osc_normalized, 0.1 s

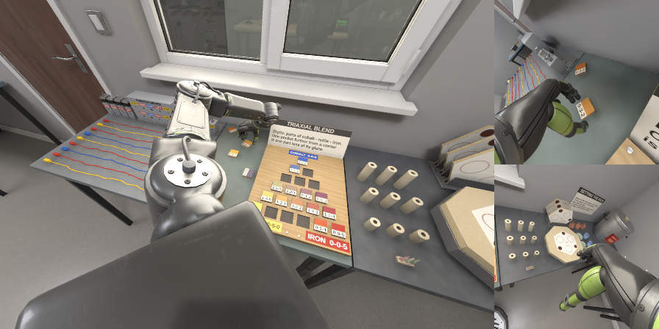R 448 -144 478, 0 0 -100, 100 0 0, 96, tips 15 -12 123, 21 106 124, 4 106 125, -13 107 122, -28 104 102. L 363 641 46, -1 1 -100, 42 -91 -1, 48, tips 15 -15 124, 23 -78 125, 6 -78 125, -10 -40 66, -22 -39 60. Base. Head 63 49. Camera 58 72 597, 30 58 -75, 89 -46 0

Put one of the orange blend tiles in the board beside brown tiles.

[0.000, 0.000, 0.000, 0.000, 0.000, 0.000, -1.00, 0.000, 0.000, 0.000, 0.000, 0.000, 0.000, 0.000, 0.000, 0.000, 0.000, 0.000, 0.000, 0.000, 0.000, 0.000, -0.002, 0.017, -0.011, 0.002, -0.001, 0.013, 0.00, 0.000, 0.000, 0.000, 0.000, 0.000, 0.000, 0.000, 0.000, 0.000, 0.000, 0.000, 0.000, 0.000, 0.000, 0.000, 0.000, 0.000, 0.000, 0.000, 0.000]
